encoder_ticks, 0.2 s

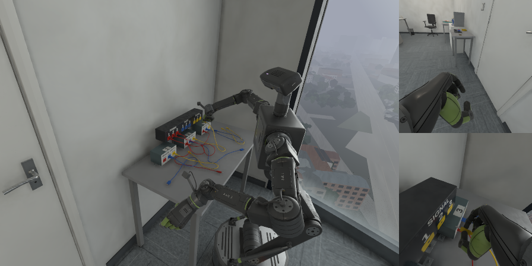R joints 98 76 -119 94 -132 82 -31, 449 -592 891, 38 -15 -91, -38 -93 0, 0, tips 19 35 106, 20 55 108, 7 45 64, -10 42 57, -22 42 52. L joints 45 84 -67 121 20 -63 144, 477 426 911, 60 -22 -77, -34 -94 0, 12, tips 17 -28 106, 18 -66 108, 7 -44 74, -10 -41 66, -21 -39 60. Torso joints 409. Base. Camera 288 983 1609, 11 -88 -46, -99 -15 5
3160,2912,697,3116,545,2979,1695,0,19,35,106,20,55,108,7,45,64,-10,42,57,-22,42,52,2564,3008,1285,3430,2270,1330,3690,12,17,-28,106,18,-66,108,7,-44,74,-10,-41,66,-21,-39,60,409,0,0,2048

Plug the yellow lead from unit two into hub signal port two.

3154,2889,687,3076,553,2953,1692,0,20,43,102,20,49,105,7,45,63,-11,43,56,-21,42,51,2565,3009,1285,3431,2271,1331,3690,12,17,-28,106,18,-66,108,7,-44,74,-10,-40,65,-21,-39,60,409,0,0,2048
